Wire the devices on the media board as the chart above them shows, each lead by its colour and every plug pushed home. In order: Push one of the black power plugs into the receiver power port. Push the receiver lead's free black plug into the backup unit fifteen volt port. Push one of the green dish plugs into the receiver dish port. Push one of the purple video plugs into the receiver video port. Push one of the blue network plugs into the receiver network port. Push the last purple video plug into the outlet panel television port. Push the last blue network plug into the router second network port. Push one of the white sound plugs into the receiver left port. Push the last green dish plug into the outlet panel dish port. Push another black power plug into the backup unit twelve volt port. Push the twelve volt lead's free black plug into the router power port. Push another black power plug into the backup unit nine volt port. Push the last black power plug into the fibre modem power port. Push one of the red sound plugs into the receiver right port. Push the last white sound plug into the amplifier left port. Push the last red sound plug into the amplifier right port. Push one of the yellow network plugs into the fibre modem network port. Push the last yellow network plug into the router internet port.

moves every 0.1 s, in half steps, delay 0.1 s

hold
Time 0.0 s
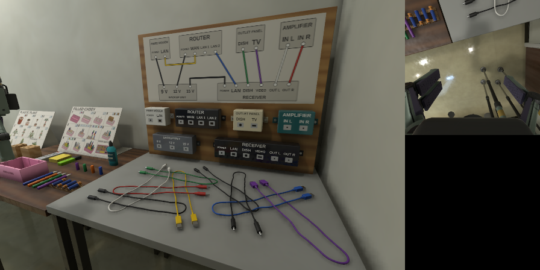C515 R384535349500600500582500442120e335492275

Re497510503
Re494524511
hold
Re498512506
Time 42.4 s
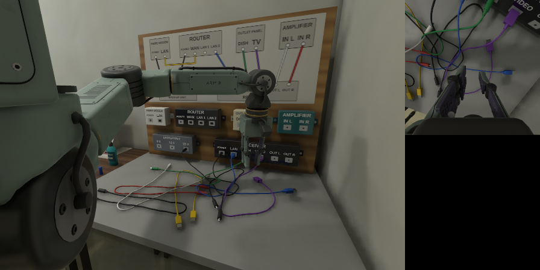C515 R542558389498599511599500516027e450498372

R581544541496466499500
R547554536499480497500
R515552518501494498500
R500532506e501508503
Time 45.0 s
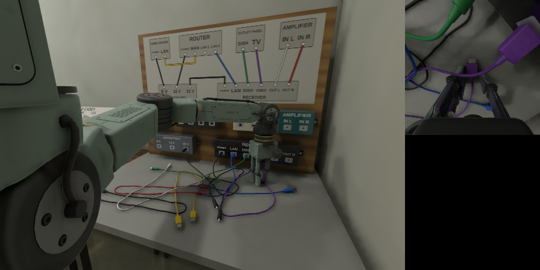C515 R552583404500600501594500534030e467515375

hold
hold
hold
hold
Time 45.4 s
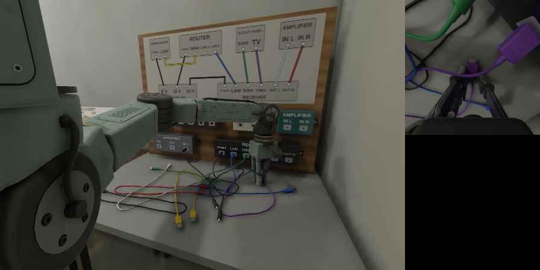C515 R552583404500600501594500534020e467515375

hold
hold
R508496475
R515484452500502500490
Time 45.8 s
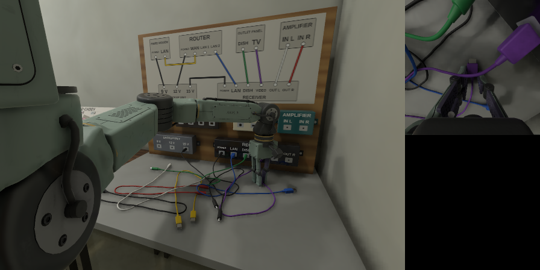C515 R553583404500600501594500534020e467515375

R513450454502504501500
R502416467500508500500e498452493
R488396473502526501500e486442491
R475392481504544501500e473446491
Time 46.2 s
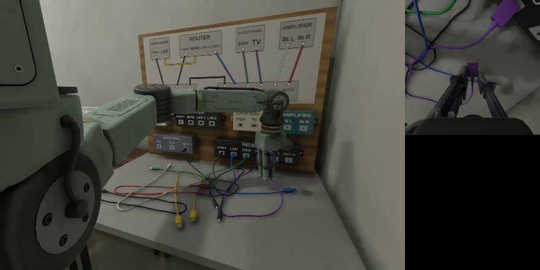C515 R554570394500600502596499528020e467510374

R471396512504550501500e473456491
R471394543504550501500e480460489
R472396560504550501500e491464489
R473406563506548500500e495468490
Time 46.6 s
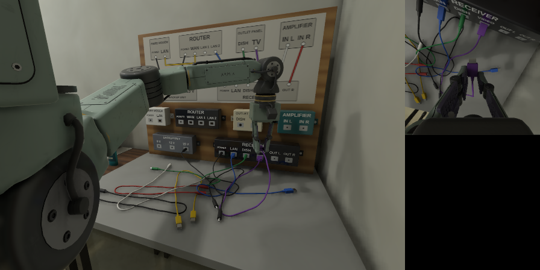C515 R548546399501600506600499492020e461499372

R483438566506540500500e504482493
R492470569504530499500e518496497
R506494559502516501500
R512500546
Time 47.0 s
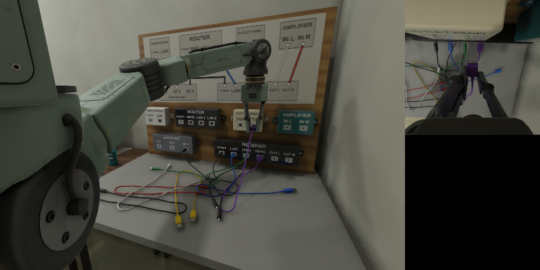C515 R545535413503600508594499466020e463495370

R510502526
hold
hold
hold
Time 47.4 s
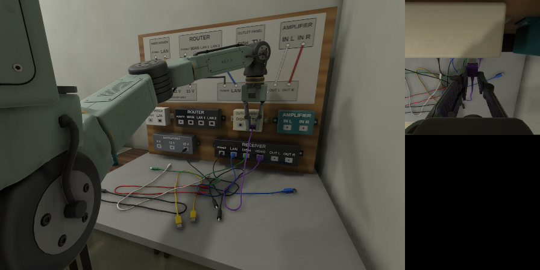C515 R546535418503600508594500465020e468496370

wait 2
R503500505
R506500508
R505502510
R503502509
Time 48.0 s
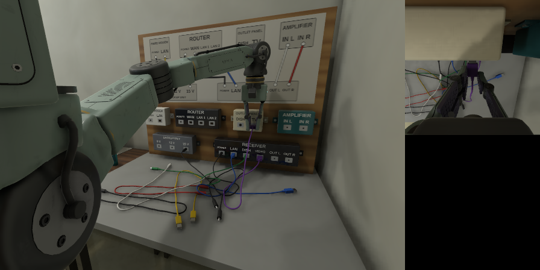C515 R547535419503600508594500465020e469496370

R503500511
R505498510503500499500
R505498512
R508498515
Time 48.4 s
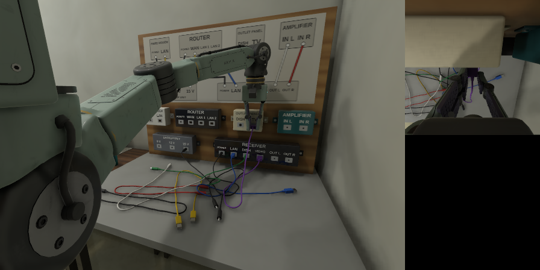C515 R547535420503600508594500465020e471497370

R507498517505500497500
R508500520
R508500520
hold
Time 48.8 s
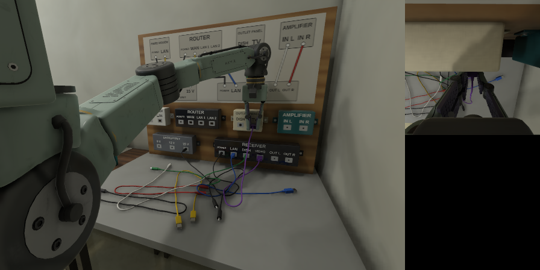C515 R548535422503600508594500465020e473497370

hold
R503500505503500499500
R500500500501500498510
R501500498
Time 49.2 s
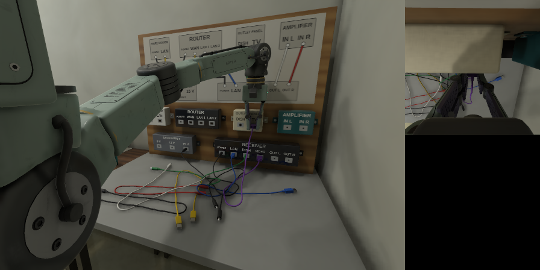C515 R548535422503600508594500465020e473497370

hold
hold
R499496497
R490480478
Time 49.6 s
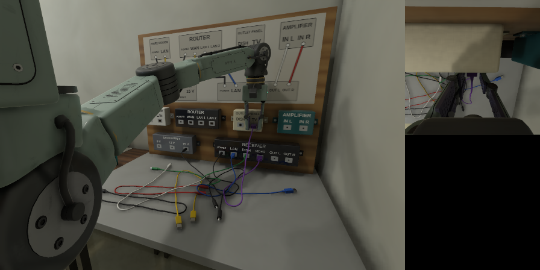C515 R548535421503600508594500465030e472497370

R484462453499502502500e464472495
R479462422499516502500e445468495
R481476397500532500497e433480499
R487506384500550500497e436500504
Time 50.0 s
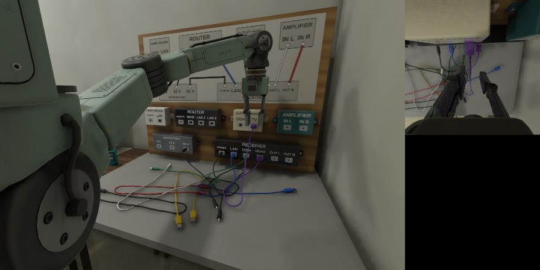C515 R545529408503600508590500457030e465493369

R501536387497562501500e458516507
R525568405497568501500
R546588429497570501500
R564600460497570501500
